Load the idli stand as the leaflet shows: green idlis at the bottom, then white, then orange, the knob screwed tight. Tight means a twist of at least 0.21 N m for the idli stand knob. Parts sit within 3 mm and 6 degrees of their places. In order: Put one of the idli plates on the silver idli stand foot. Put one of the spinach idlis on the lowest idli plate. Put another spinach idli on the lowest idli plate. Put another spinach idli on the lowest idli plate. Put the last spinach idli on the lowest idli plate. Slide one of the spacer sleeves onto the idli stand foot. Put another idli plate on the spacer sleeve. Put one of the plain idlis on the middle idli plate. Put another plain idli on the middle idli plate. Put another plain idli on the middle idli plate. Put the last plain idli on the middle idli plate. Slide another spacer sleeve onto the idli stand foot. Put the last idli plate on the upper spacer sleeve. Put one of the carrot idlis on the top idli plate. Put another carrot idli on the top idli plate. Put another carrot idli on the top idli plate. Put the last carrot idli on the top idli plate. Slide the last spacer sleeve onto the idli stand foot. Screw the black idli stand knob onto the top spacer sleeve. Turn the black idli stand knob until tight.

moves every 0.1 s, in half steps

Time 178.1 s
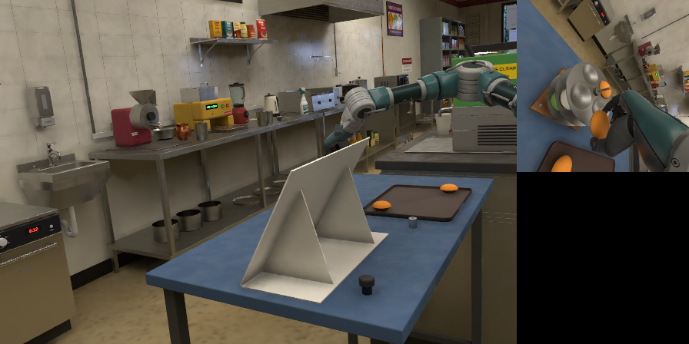C512 R561572598525593528424500565033t515514624i514579625m507544568r490541561l479540555e652517574

R417476467500474500500
R427492477500482500500
R456516489502490501500
R486534495
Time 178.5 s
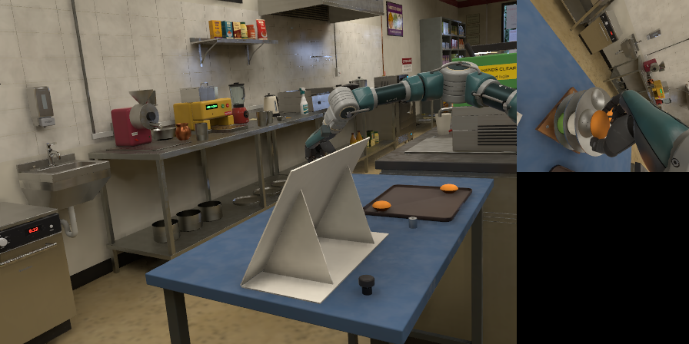C512 R547573594522592531417500556033t515514624i514579625m507544568r490541561l479540555e641517571

R501534498
R502526497499500502500
R501512496
R500502497
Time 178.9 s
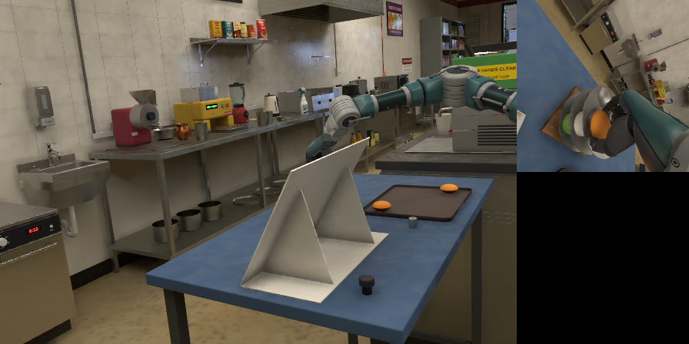C512 R548577594521593531417500556033t515514624i514579625m507544568r490541561l479540555e641520571

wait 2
Rt500503500i501497500
Rt500501500i500499500
Rt500499500i500501500
Rt500499500i500501500
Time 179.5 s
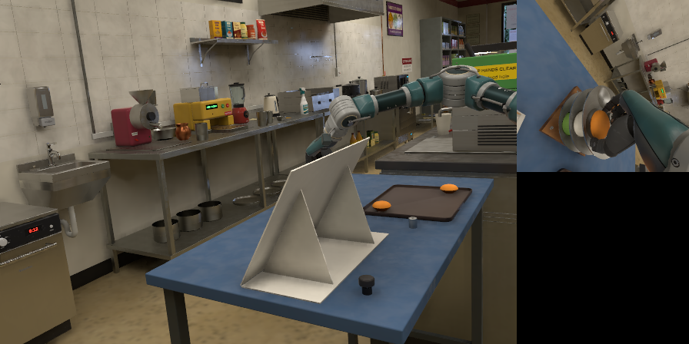C512 R547577594521593531417500556034t515513624i515580626m507544568r490541561l479540555e641520571

Rt500498500i500502500
Rt500497500i500503500
Rt500494500i500506500m500500501r500500501l500500501
Ri500506500m500500503r500500502l500500502
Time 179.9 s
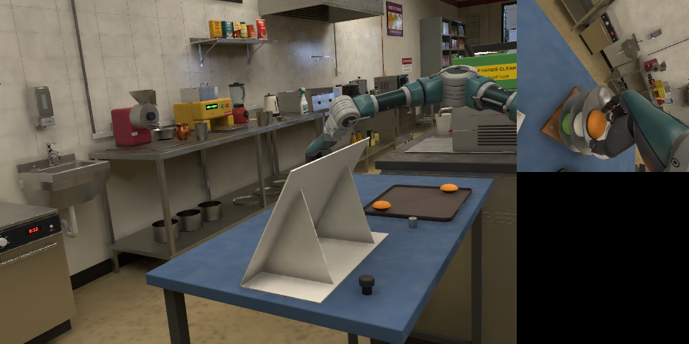C512 R547577594521593531417500556039t515509624i515584626m507544568r490541561l479540555e641520571

Rm500500505r500499503l500499503
Ri500501500r500499503
Rm500500503l500500502
Rr500500502
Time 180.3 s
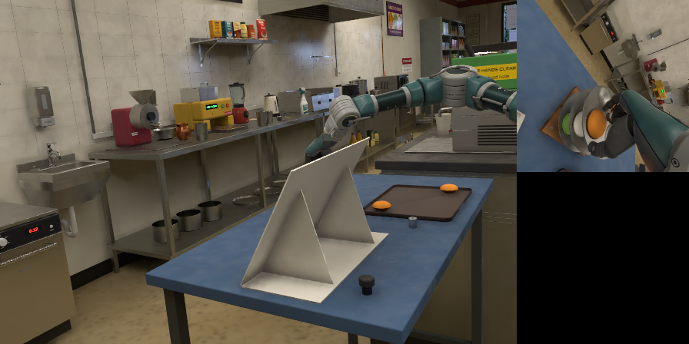C512 R547577594521593531417500556045t515506624i515587626m507543573r491540565l478539558e641520571

R501494498
R502478497
R505464496
R528464499500506500500
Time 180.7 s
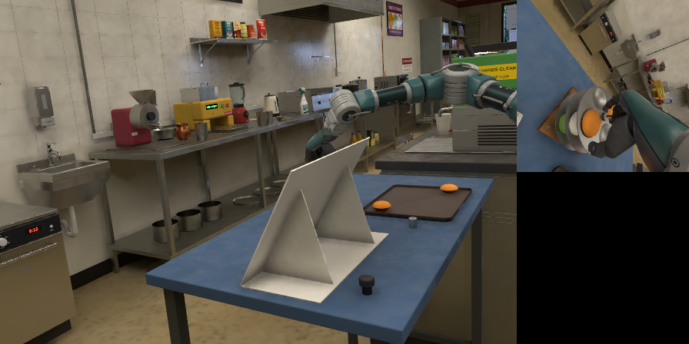C512 R548572594521593531417500556045t515506624i515587626m507543574r491540566l478540559e642518571

R556474503500516500500
R575496504500524500500
R582518505501530498500
R581528507501534498500
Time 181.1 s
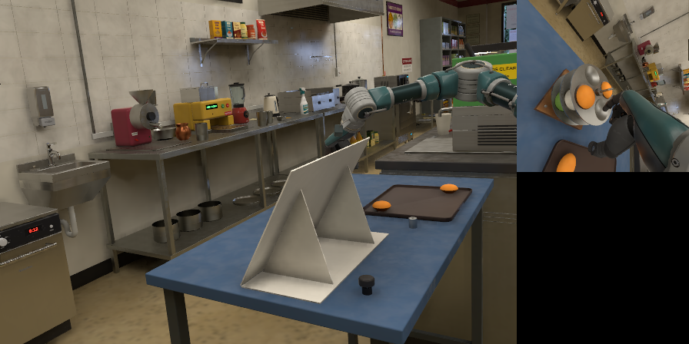C512 R565573596526593527430500571045t515506624i515587626m507543574r491540566l478540559e651517574

R576526506500536500500e534502508
R575524504500536500500
R573524503500534497500
R569534505500534497500
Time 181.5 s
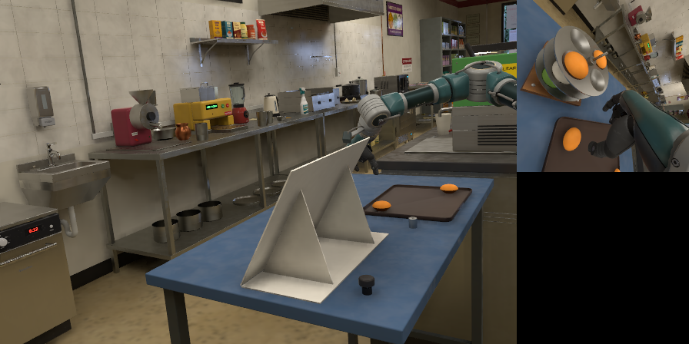C512 R581579597532593519451500587045t515506624i515587626m507543574r491540566l478540559e660518576

R562546505500534500500
R546566503500532500500
R527578501500528497500
R511570499500516497500
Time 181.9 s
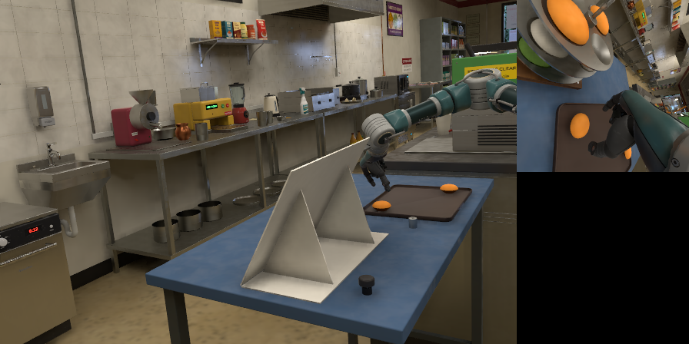C512 R590594598536593511471500596045t515506624i515587626m507543574r491540566l478540559e661524577

R504554498500506500500
R502528497
hold
hold
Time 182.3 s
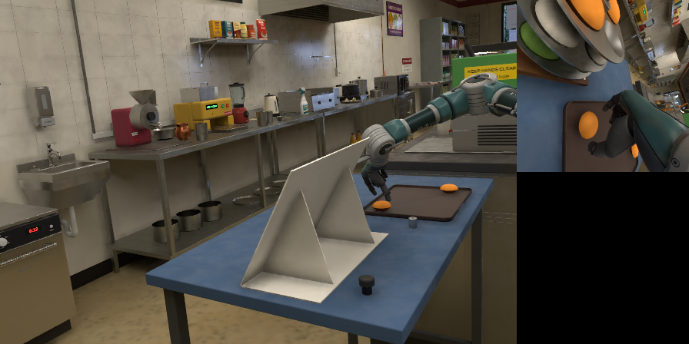C512 R590599598536593510472500596045t515506624i515587626m507543574r491540566l478540559e659527578

hold
R501518498
R501536498
R501538498
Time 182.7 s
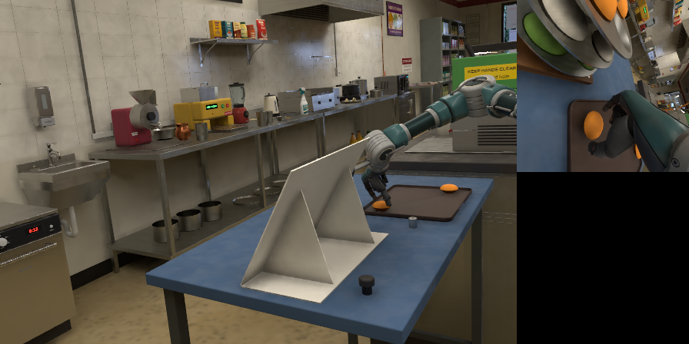C512 R590604598536593510472500596045t515506624i515587626m507543574r491540566l478540559e658529578

R500530497
R501516496
hold
hold
hold
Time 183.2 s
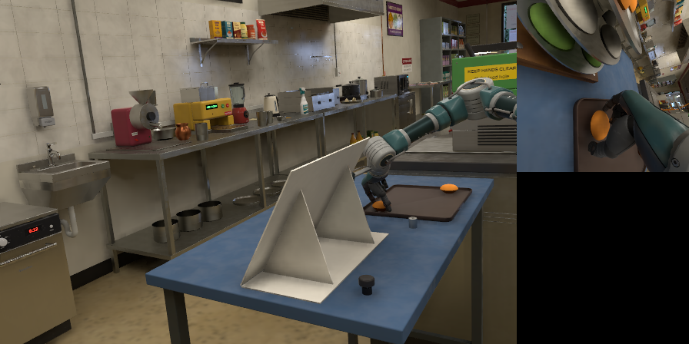C512 R590608598536593510472500596045t515506624i515587626m507543574r491540566l478540559e658530578

Rt500504500i500498500
Rt500509500i500493500
Rt500512500i500489500
Rt500511500i500489500
Rt500501500i501499500
